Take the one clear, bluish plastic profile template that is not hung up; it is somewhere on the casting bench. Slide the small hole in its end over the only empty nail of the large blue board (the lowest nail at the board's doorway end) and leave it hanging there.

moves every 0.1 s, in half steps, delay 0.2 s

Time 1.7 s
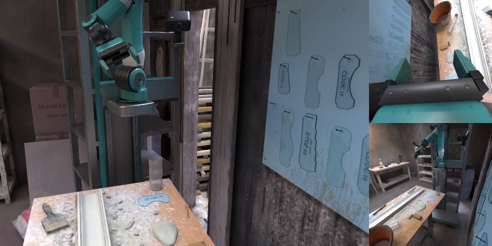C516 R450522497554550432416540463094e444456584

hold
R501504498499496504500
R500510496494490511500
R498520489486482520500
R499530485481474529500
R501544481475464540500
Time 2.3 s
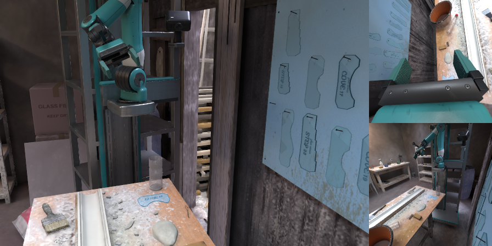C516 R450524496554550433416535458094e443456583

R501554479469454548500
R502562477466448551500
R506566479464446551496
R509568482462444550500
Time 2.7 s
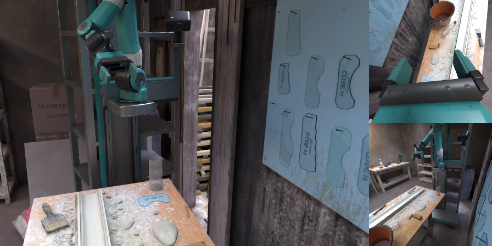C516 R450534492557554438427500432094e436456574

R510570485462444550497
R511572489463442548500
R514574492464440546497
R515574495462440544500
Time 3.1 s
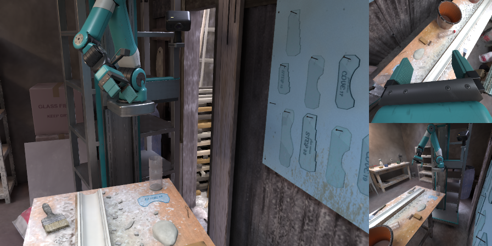C516 R452548488560560447466459416088e428459559

R516576497463438542496
R517576500464438540500
R518578504462436539497
R520578510463434535500
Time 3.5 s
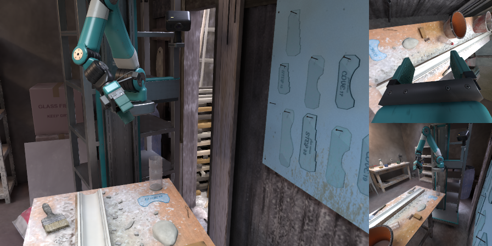C516 R455564487562566457518435426081e424464544

R519578511464434534496
R520578514465434532500
R519578518464432529496
R520580520464430527500
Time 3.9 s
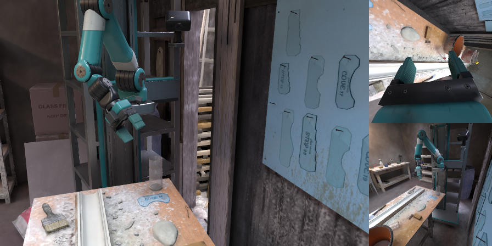C516 R459580489562571468562430464074e422473530

R521580525465430525500
R521580529464428523500
R518578532466428522500
R518580537467428520500
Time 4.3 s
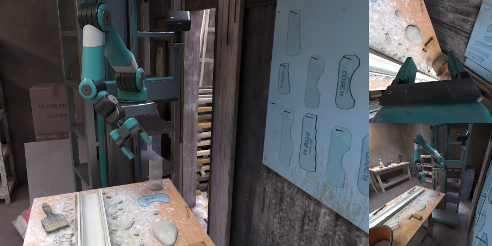C516 R463597494561576480579441517070e423484517

R518580539467426515497
R516580542467424513500
R516580544468424512500
R514580548469426508500
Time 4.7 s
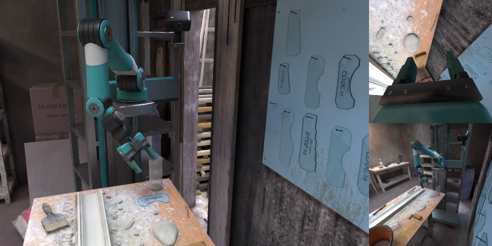C516 R467613501559580493562460568067e425497506

R513578550470428506500
R511580555471426504500
R509580555474428501500
R506578553478436500500
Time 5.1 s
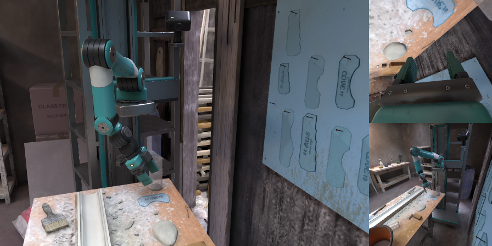C516 R470630511555583505519482597067e430513498

R504572546481446499500
R503560537485460499500
R500550528490472498500
R500534517496484500500
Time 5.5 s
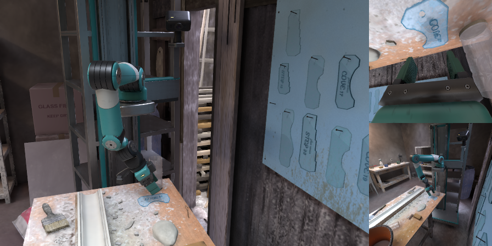C516 R471646522551585516476497597067e435530493

R501522509
R501512503500498500500
hold
hold
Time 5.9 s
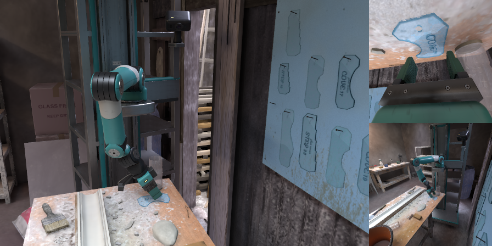C516 R471653525549585518466500594067e436538492

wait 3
R497504501
R495508502
R494510504500502500500
R496510505
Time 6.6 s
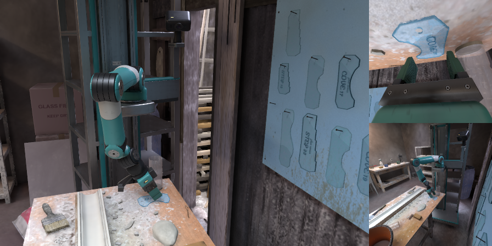C516 R471653525549585518466500594067e436539492

R497510503
R500510500
R504508501
R507508503
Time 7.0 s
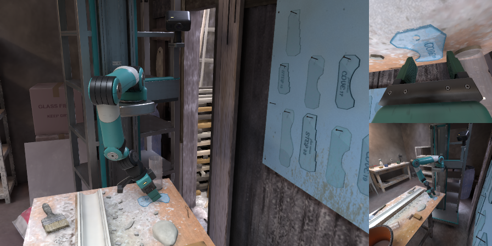C516 R470655526549585518467500594067e435542492

R509506504
R510506502
R509506504
R507508503
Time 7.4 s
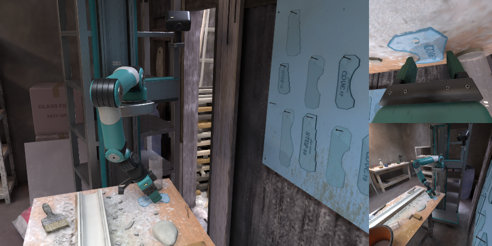C516 R471657526549585518467500594067e436544492

R500500500
hold
hold
hold
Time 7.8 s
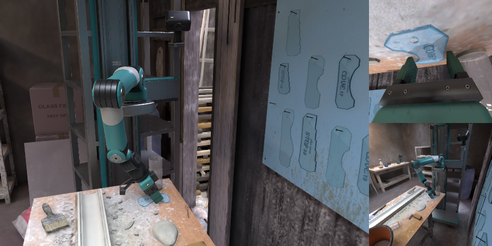C516 R472658526549585518467500594067e438544492

hold
hold
R500500500500500500464
hold
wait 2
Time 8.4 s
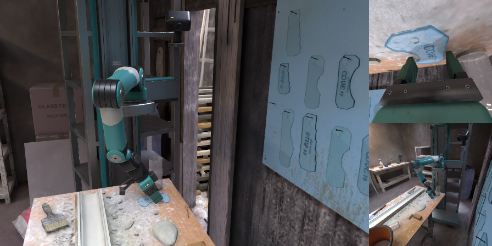C516 R472658526549585518467500594054e437544492

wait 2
R502488494500502500500
R507474486502504501500
R519454477506512502500
R532438471509524504500
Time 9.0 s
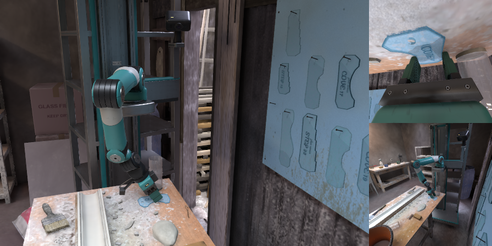C516 R472657526549585517467500594050e437543492

R547426471517540506500
R560424471522552508500
R569426477527558508500
R570432484528562506500
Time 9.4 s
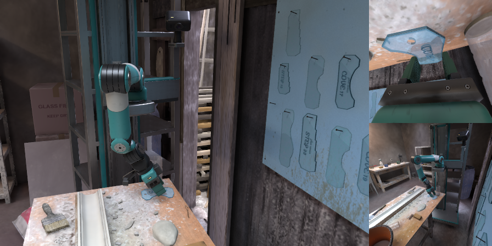C516 R478645521550585515483492598050e445530493

R572438491531564503500
R572440495532564501500
R572444497532564501500
R574446502534564500500
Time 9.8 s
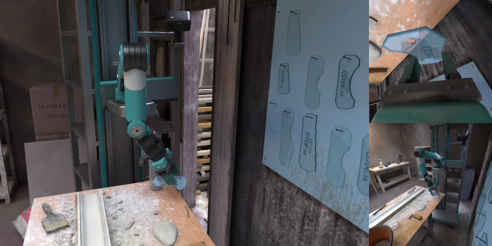C516 R493631517551585510526473593050e460514499

R573448506536562496500
R572448508536560494500
R573448510538560495500
R572452512538558495500
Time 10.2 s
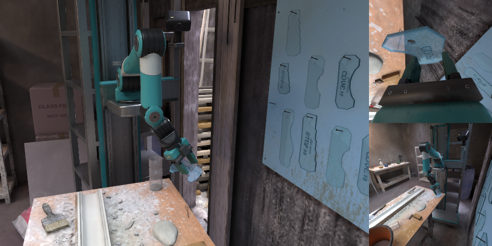C516 R507620517555583507562454564050e471503508

R571452516541558494500
R570452518541556492500
R570452520544554491500
R570452524547554490500
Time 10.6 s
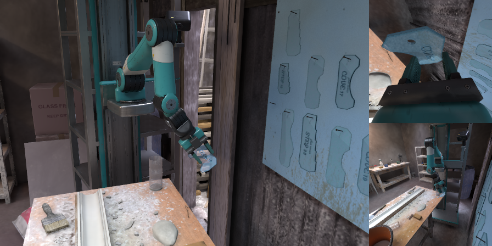C516 R523609520560580505578440518050e480495518

R569452526548552490500
R568452530548550490500
R568452530552550492500
R567454533554548492500
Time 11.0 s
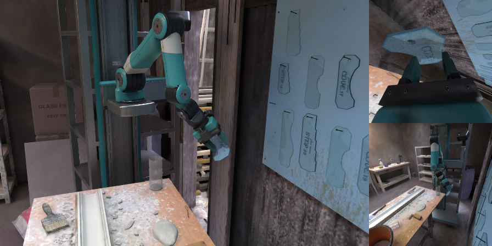C516 R537599524567574505572437469050e485489527

R565454533555544491500
R563452536557544491500
R561452538558542494500
R559454541558538494500
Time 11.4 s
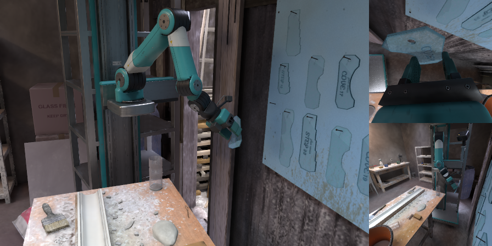C516 R551590531573567508550454427050e489486535

R551460536553532494500
R544466531546528496500
R533472525537522497500
R525478520529516498500
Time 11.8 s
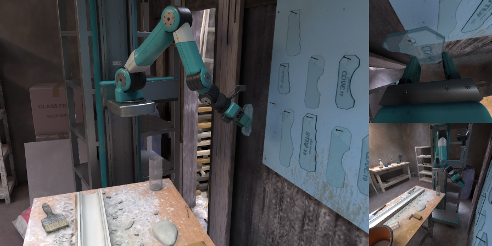C516 R563581539579560513526487404050e492483541

R515486512520510499500
R510492508511506500500
R505496504504502500500
hold
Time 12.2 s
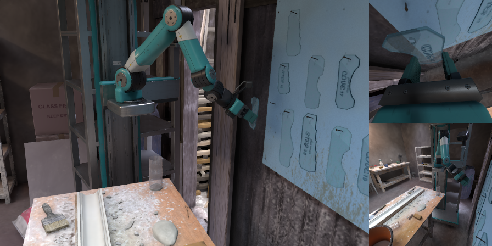C516 R569576543582556516514508401050e493482544

hold
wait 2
R510504502502496501500
R523508507502490501500
R539516510502484501500
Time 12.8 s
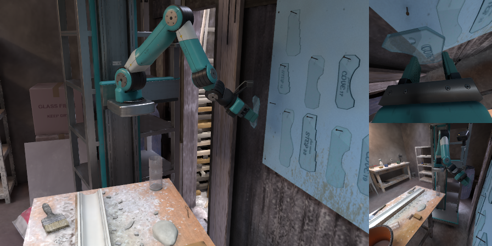C516 R569575544582555516513510401050e493482545

R546518513500480500500
R544520512500478500500
R536516513500482500500
R522510508501488498500
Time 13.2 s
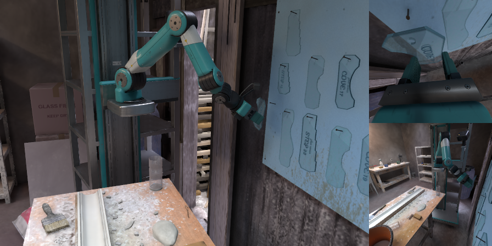C516 R576578545579556525522511403050e497488543

R515506506501492498500
hold
hold
hold
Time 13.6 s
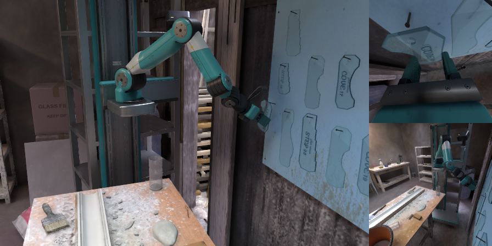C516 R582581547577555533532511406050e501493542

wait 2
R501498503
R503494503
R505492504
R506492502
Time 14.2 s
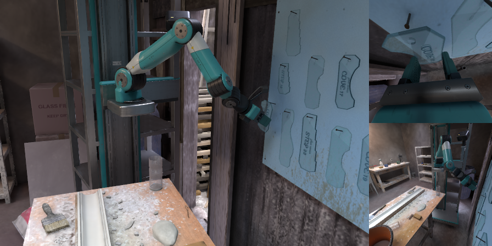C516 R582581548577555533533511406050e501493542

R507492503
R507494503
R509496505
R509500504
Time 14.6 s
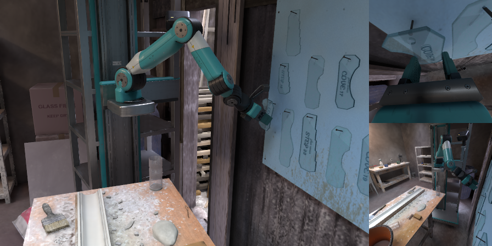C516 R583579548577555533533511406050e501493542

R509502504
R509502504
R509502504
R509502504
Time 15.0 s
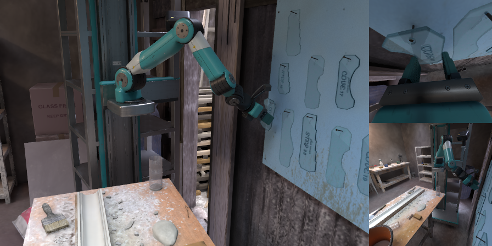C516 R585579549577555533533511406050e502493543

R509504504
R509504504
R509504504
R509504504
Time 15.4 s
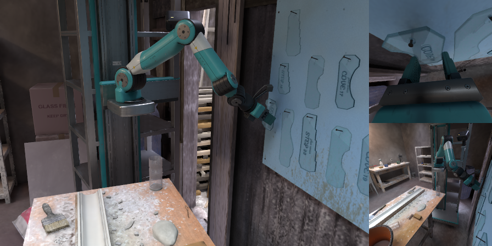C516 R587580550577555533533511406050e503494544

R509504504
R509504504
R507504503
hold
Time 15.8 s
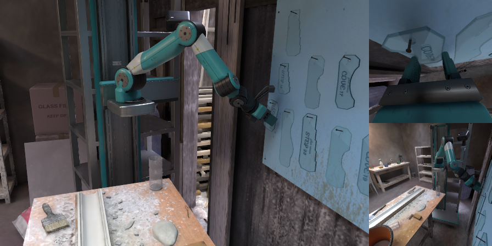C516 R589581550577555533533511406050e505496544

hold
hold
R498500499499500502518
hold
R500500500
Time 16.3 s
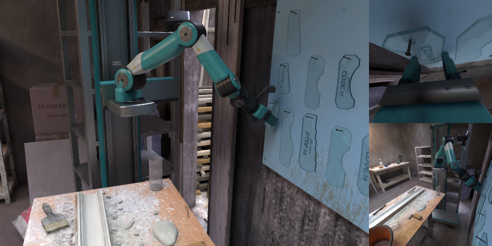C516 R590581551577555533533511406050e505496545

hold
R494498498500500500503
R485498494
R470492489500500500503
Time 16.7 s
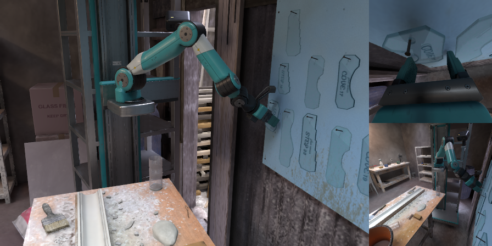C516 R590581551576556533533511406071e505496545

R455486483
R444474479500500500504
R435468474
R439468475
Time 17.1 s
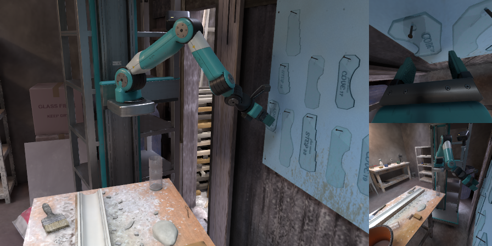C516 R583579548576556533533511406078e502493543

R448472479
R464480487
R478486492
R489492494500500500503
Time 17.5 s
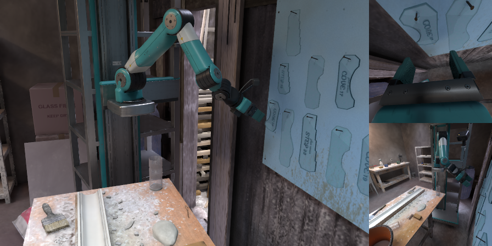C516 R571573543576556533532511406078e493486540

hold
hold
hold
hold
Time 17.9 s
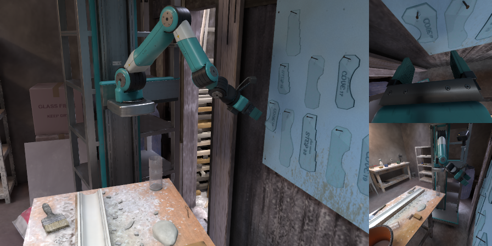C516 R569571542576556533532511406081e490483540

hold
hold
hold
hold
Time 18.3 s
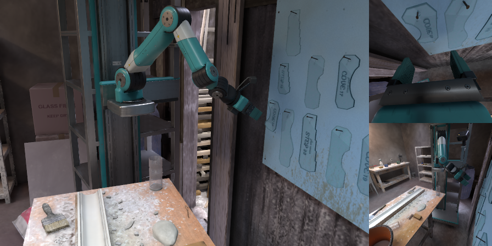C516 R569571542576556533532511406081e490484540

hold
hold
hold
hold
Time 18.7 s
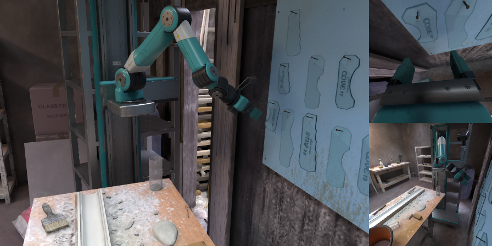C516 R569571542576556533532511406081e490484540

done
